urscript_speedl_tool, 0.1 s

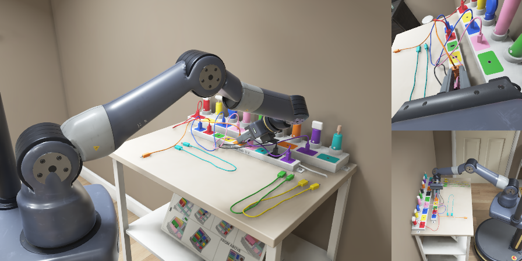R 154 438 1023, -56 62 55, 70 0 72, 15. Base. Camera 481, 0 37 93, 100 0 0

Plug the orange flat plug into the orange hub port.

speedl(in_tool([0.000, 0.000, 0.000, 0.00, 0.00, 0.00]), a=5)
rq_move(255)
set_base([0.000, 0.000, 0.00])
